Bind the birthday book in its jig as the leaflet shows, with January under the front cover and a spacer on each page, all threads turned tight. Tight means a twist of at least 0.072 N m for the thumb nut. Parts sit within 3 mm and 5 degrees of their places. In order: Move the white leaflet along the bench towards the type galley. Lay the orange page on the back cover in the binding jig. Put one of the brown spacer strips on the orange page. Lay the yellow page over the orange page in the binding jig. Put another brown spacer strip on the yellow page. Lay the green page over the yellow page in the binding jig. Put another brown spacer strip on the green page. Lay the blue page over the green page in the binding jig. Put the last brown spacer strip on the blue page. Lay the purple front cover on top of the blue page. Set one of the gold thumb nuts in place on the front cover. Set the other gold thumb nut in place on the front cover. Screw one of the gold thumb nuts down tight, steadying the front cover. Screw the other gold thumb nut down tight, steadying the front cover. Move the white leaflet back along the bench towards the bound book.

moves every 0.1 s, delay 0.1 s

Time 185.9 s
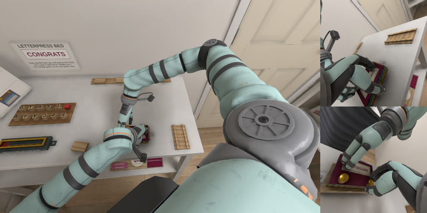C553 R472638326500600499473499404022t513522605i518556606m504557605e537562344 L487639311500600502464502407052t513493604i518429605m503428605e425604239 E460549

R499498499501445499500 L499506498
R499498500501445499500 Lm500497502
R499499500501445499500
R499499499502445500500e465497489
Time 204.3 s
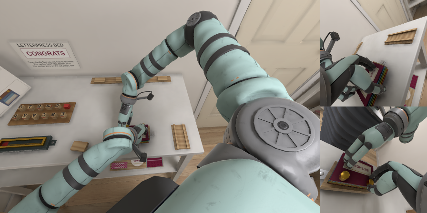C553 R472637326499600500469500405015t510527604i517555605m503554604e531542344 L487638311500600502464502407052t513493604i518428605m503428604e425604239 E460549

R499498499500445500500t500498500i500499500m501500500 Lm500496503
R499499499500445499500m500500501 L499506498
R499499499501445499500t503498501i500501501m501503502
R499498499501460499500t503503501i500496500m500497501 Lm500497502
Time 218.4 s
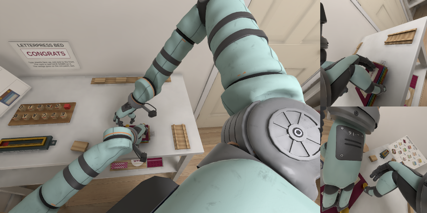C553 R472631326500600500403500475027t513520604i518559605m503559605e535527342 L487638311500600502464502407052t513493604i518429605m503428605e425604239 E460549

Re507506502 Le501500501
hold
Re503503501
Re503503501
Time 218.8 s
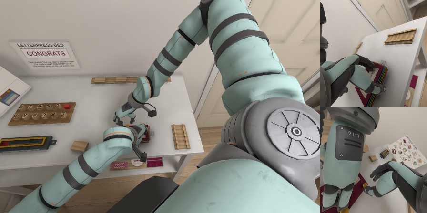C553 R472630326500600500403500475027t513520604i518559605m503559605e537528343 L487638311500600502464502407052t513493604i518429605m503428605e425604239 E460549

Re502504501 Lm500494503
Re503502501
Re503503501
Re504505502
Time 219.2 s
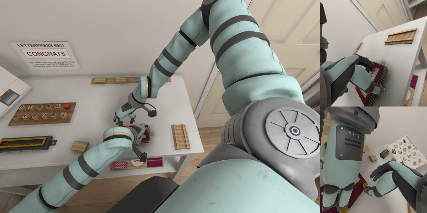C553 R472631326500600500403500475027t513520604i518559605m503559605e538530343 L487638311500600502464502407052t513493604i518429605m504428605e425604239 E460549

Re506505502 L499507499
Re507506502
Re525526504 Le500503502
Re534534504 L499506499
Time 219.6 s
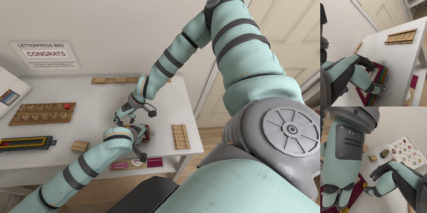C553 R472630326499600501403500475027t513520604i518559605m503559605e545535344 L488637311500600502464502407052t513493604i518429605m503428606e425604239 E460549

Re522524501
L499506499m499494501
hold
hold
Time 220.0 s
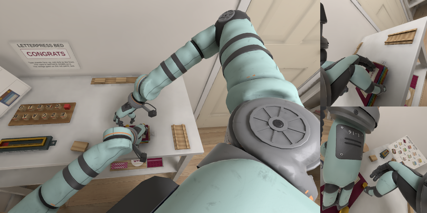C553 R472631326500600500403500475027t513520604i518559605m503559605e550542344 L487638311500600502464502407052t513493604i518429605m503428605e424604239 E460549

hold
Re503505500
Re512518499
Re518527498 Lm500495502
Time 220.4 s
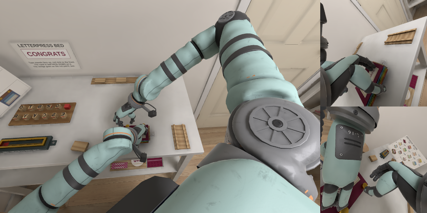C553 R472631326500600500403500475027t513520604i518559605m503559605e553545344 L487638311500600502464502407053t513493604i518429605m503427605e425604239 E460549

R501499500500500500500e518529497
Re517530496
Re516532494 Lm500495502
R500499499500500500500e515534492
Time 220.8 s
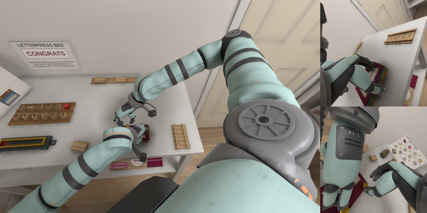C553 R472630326500600500403500475027t513520604i518559605m503559605e560557342 L487638311500600502464502407052t513493604i518429605m504427605e425604239 E460549

Re513535490
Re511536488 Lm499495502
Re509538486
Re506540484 Lm499496502
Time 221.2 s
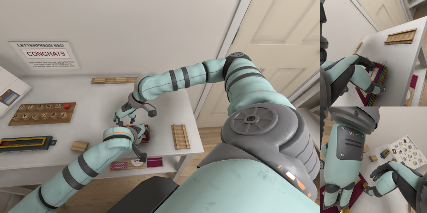C553 R472631325500600500403500475027t513520604i518559605m503559605e564569339 L487638311500600502464502407052t513493604i518429605m504427605e425604239 E460549

Re504536484
hold
hold
Lm500496502
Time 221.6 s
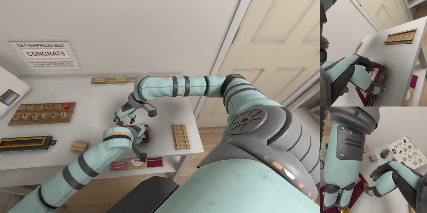C553 R472630326500600500403500475027t513520604i518559605m503559605e566582333 L487638311500600502464502407052t513493604i518429605m503428605e425604239 E460549

hold
hold
R501499501500496500500 L499498499
R502499503500490500500 L500486499
R504498506500482500500e495498502 L494480496498506500500
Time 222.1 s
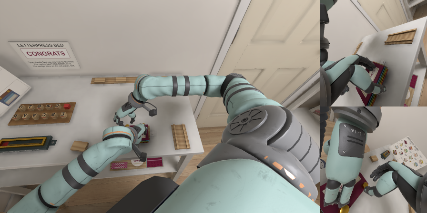C553 R472630326500600500405500468027t513520604i518559605m503559605e566582333 L487636311500600501464501407054t513493604i518429605m503424607e425603240 E460549

R506498508500473500500 L483482489499515500500m500502499
R507498509500468500500 L472490483500522500500m500504498
R507498510501465500500 L463496483500528500500
R507499510501464500500 L466501496499524500500
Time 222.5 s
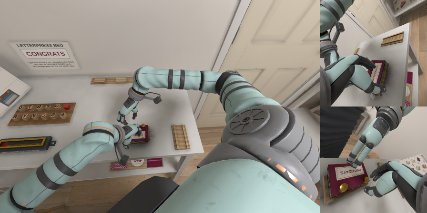C553 R476631331500600500430500429027t513520604i518559605m503559605e561580335 L476631305499600500437500422052t513493604i518429605m503427605e410597236 E460549

R508499508500465500500 L476506514499514499500
R509499506500465499500 L487511518500506499500
R510499504501465499500 L496513510
R510498500501465500500 L499510501
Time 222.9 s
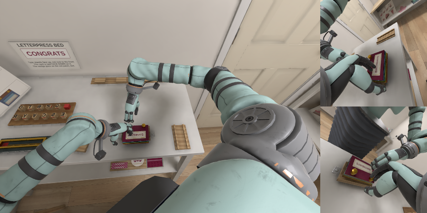C553 R480631334500600500476500403027t513520604i518559605m503559605e551578337 L470636311500600500427500431052t513493604i518429605m503428605e409595236 E460549

R510498496500464500500
R510499494500464499500
R510499492501465499500
R511499490501465499500
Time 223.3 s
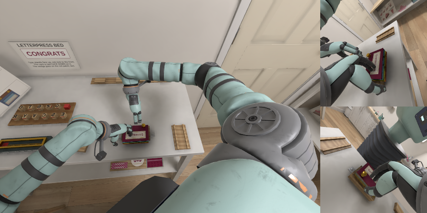C553 R484631332499600500530500405027t513520604i518559605m503559605e544576339 L470637311500600500427500431052t513493604i518429605m503428605e410595236 E460549

R512499490501465499500
R510502490500468500500
R509507491500473500500
R506510493501482499500e493502499
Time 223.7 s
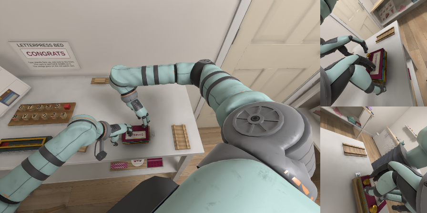C553 R489633329499600500572500430027t513520604i518559605m503559605e541575340 L470637311500600500427500431052t513493604i518429605m503428605e410595236 E460549

R503512496501492499500e494504499
R501509498500498500500e497505498
R500504499
hold
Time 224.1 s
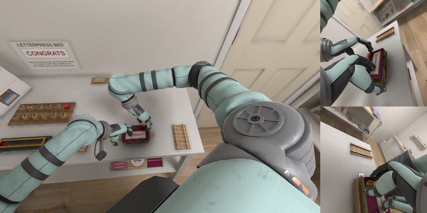C553 R490637328500600500576500436027t513520604i518559605m503559605e540577339 L470637311500600500427500431052t513493604i518429605m503428605e410595236 E460549

hold
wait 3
R499498499
hold
hold
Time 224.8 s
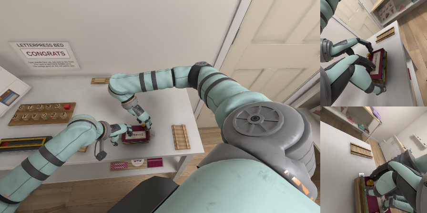C553 R489637328500600500576500435027t513520604i518559605m503559605e539577339 L470637311500600500427500431052t513493604i518429605m503428605e410595236 E460549

hold
L500501499
L500505499
L500507499
L500508498i500499501
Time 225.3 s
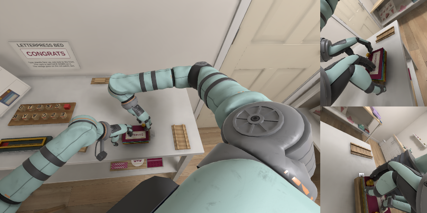C553 R489637328500600500576500435027t513520604i518559605m503559605e539577339 L470638311501600501427501431051t513493604i518429605m503429604e410596236 E460549

R500499499 L499508498499500501500m500499501
L499507498
Lm501499502
L500507499
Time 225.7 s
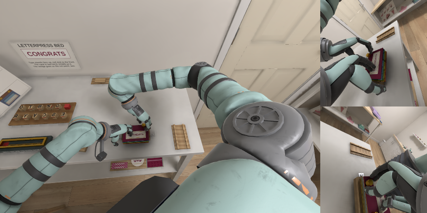C553 R489637328500600500576500435027t513520604i518559605m503559605e539577340 L470638312502600502428502431052t513493604i518428605m503428605e410596237 E460549

hold
Lm501498501
Ri500501500 Li500498500
Rt500504500i500495500m500496500
R500499500500501500500i500491500
R501499500500515500500t500504500 L500506499m500498502
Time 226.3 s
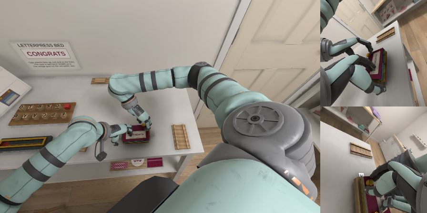C553 R489637328500600500576500435021t513522604i518556605m503556605e539577340 L470638312502600502428503431052t513493604i518428605m504428605e410596236 E460549

R502499500500537500500t500504500i500496500m500496500
R502499500500551500500i500501500m500496500 Li499498500m500498502
R501498500500554500500t500503500
R501498499500554500500t500504500i500502500m500497500 Lm500497502
